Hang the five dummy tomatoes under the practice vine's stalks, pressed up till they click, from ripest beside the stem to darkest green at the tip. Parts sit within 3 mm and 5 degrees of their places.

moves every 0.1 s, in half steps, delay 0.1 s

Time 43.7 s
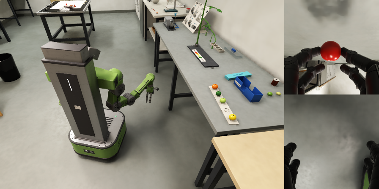C539 R519784586500600500474500403126t518426647i518574647m482574647r482426647e467746535 L295829631517557580402500520031t518521646i518475647m482479647r482526646e345771539

R498446500e500448500 L500446498e500448500
R500442500e502444502 L500442498e502448498
R500438498e502442502 L498440500e502450498
R500446498e502448500 L500446500e500452500
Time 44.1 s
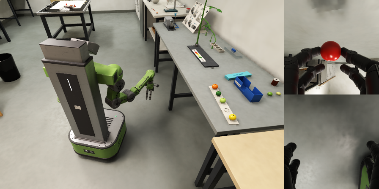C539 R519773586500600500474500403126t518426647i518574647m482574647r482426647e467735535 L295817631517557580402500520031t518521646i518475647m482479647r482526646e345760538

R500452498e500452500 L500450500e500452500
R500454500e502454500 L500454500e500452500
R500454500e502454502 L500454500e500454500
R498454500e500456500 L500454500e500456500
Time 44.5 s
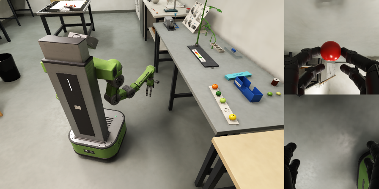C539 R519762586500600500474500403126t518426647i518574647m482574647r482426647e468725535 L295807631517557580402500520031t518521646i518475647m482479647r482526646e345750538

R498452500e500454500 L500452500e500456500
R500454498e500456500 L498454500e500456500
R500458498e502458500 L498456500e500456500
R500456498e502456500 L500456500e500456500
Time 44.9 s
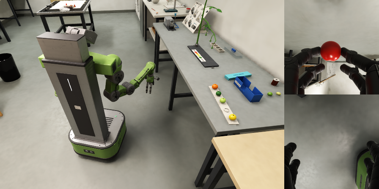C539 R519753586500600500474500403126t518426647i518574647m482574647r482426647e467715535 L295797631517557580402500520031t518521646i518475647m482479647r482526646e345741538

R500456500e500456500 L500454500e500456500
R500456500e500456500 L500456498e500456500
R498454500e500456500 L500454498e500456500
R500454500e500456500 L500454500e500456500
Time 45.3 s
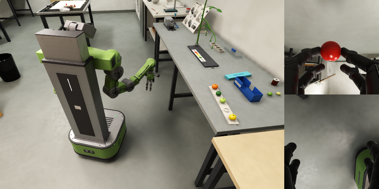C539 R519744586500600500474500403126t518426647i518574647m482574647r482426647e467706535 L295788631517557580402500520031t518521646i518475647m482479647r482526646e345732538

R500458498e500458500 L500456500e500456500
R500456498e502456500 L500456500e500456500
R498454498e500456500 L500456500e500456500
R500456500e500458500 L500456500e500456500
